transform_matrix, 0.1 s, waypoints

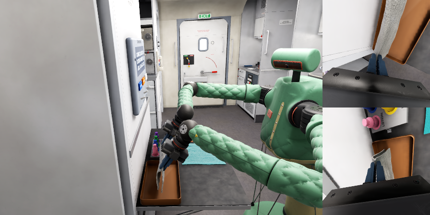R 809 156 171, 56 -1 -83, -83 1 -56, 4. L 812 371 170, 56 -1 -83, -83 1 -56, 5. Base. Camera 776 1135 694, 4 -95 -31, -100 -2 -5
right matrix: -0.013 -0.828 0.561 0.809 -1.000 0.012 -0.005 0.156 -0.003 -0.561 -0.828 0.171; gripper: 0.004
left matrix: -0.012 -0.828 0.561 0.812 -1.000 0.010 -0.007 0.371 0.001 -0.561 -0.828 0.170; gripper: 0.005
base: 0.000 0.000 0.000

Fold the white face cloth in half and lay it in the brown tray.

right matrix: -0.013 -0.850 0.526 0.841 -1.000 0.011 -0.006 0.156 -0.001 -0.526 -0.850 0.164; gripper: 0.002
left matrix: -0.012 -0.851 0.526 0.844 -1.000 0.012 -0.003 0.372 -0.003 -0.526 -0.851 0.163; gripper: 0.004
